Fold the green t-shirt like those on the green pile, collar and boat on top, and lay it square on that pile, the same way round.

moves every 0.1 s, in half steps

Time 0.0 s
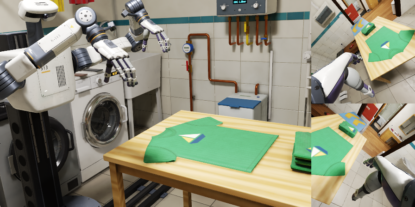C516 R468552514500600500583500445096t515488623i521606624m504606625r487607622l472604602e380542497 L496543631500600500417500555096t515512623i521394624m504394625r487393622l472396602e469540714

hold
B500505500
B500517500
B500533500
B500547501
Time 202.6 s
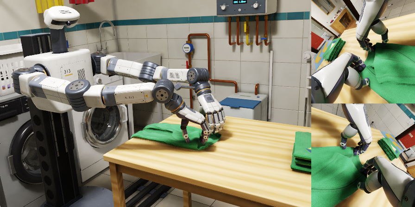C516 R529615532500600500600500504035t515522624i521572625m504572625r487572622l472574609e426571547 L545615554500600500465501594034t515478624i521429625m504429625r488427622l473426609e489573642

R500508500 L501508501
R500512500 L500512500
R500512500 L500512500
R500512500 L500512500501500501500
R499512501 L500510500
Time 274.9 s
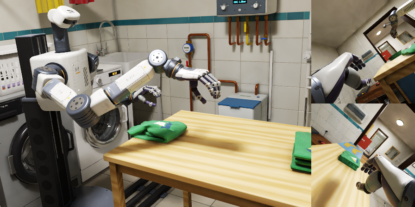C516 R543574525541589479579454460040t515519624i521574625m504574625r487575622l472577609e431581529 L492612663576541449466591523040t515481624i521425625m504426625r487425621l473423609e380642729

R453500440500510500500 B500500525
R452500438500510500500 B500500526
R452500438500510500500e455496465 B500500526
R452500438499510501500e452494465 B500500526
R452498438500512500500 B500500525
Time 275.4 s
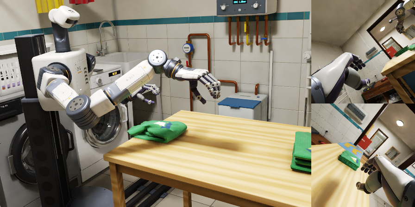C516 R543574525542588479579453461040t515519624i521574625m504574625r487575622l472577609e432581526 L490612674580541456464591520040t515481624i521425625m504426625r487425621l473423609e373642728

R450500437500512500500 B500500526
R452502436500510500500 B500500526
R452500436500510500500 B500500527
R449500435500512500500 B500500527
R449500435500512500500 B500500527
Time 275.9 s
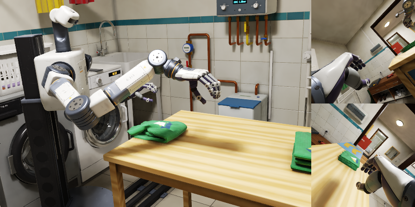C516 R543574525542588479579453460040t515519624i521574625m504574625r487575622l472577609e432581524 L488612685584541464462591516040t515481624i521425625m504426625r487425621l473423609e365642728

R449502435501512501500 B500500527
R449500435501510501500 B500500527
R449500435500510500500 B500500527
R448500434500512500500 B500500527
R449500435500512500500 B500500527
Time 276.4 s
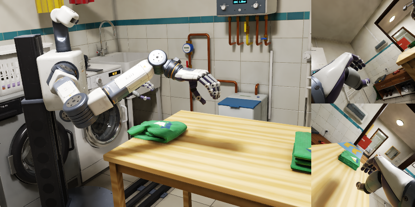C516 R543574525542589479579453460040t515519624i521574625m504574625r487575622l472577609e431578522 L484612696587541473461591512040t515481624i521425625m504426625r487425621l473423609e358642727

R450500437500512500500 B500500526
R451502434499512501500 B500500527
R449500435500510500500 B500500526
R450498437500510500500 B500500526
R450500437500510500500 B500500526
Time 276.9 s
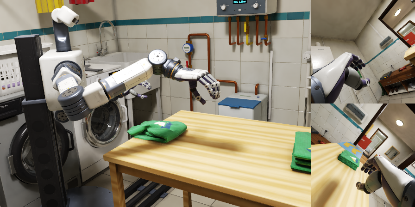C516 R543574524542588479579453460040t515519624i521574625m504574625r487575622l472577609e428571520 L479612707589541481460591509040t515481624i521425625m504426625r487425621l473423609e351642726

R450502437500512500500 B500500527
R452500438500512500500 B500500526
R453498440500510500500 B500500526
R453500443500510500500 B500500525
R452500438500510500500 B500500525
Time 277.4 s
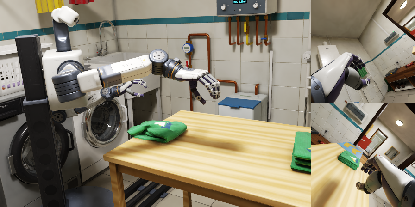C516 R543574525542588479579453460040t515519624i521574625m504574625r487575622l472577609e424555520 L474612716591541489459591505040t515481624i521425625m504426625r487425621l473423609e344642723

R453500440501510501500 B500500525
R454498441501510501500 B500500525
R454500444500510500500 B500500524
R454500444500510500500 B500500523
R456500443500510500500 B500500523
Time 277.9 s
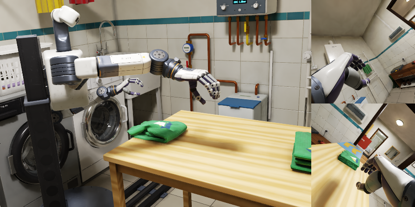C516 R543574524542588479579453460040t515519624i521574625m504574625r487575622l472577609e422542524 L468612725591541497459591501040t515481624i521425625m504426625r487425621l473423609e338642720

R457498444500510500500 B500500523
R459500446500510500500 B500500523
R459500446499508501500 B500500522
R458500449499508501500 B500500521
R458500449500508500500 B500500521
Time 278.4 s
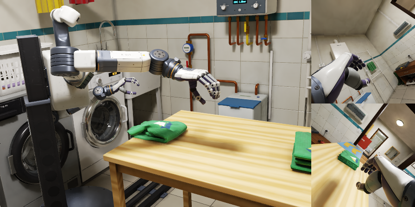C516 R542574524541588478579453461040t515519624i521574625m504574625r487575622l472577609e421536528 L462612732591541505459591498040t515481624i521425625m504426625r487425621l473423609e333642717

R461500452500510500500 B500500521
R463500450500510500500 B500500521
R465500453500508500500 B500500520
R465500453500508500500 B500500519
R465500456500508500500 B500500518
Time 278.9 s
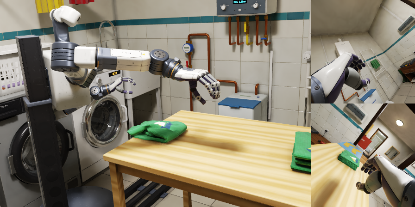C516 R543574524542588479579453460040t515519624i521574625m504574625r487575622l472577609e421532532 L456612738591541511459591495040t515481624i521425625m504426625r487425621l473423609e328642714

R467500457500508500500 B500500517
R468500459500506500500 B500500517
R469500460500506500500 B500500517
R471500462500506500500 B500500516
R472498463500506500500 B500500515
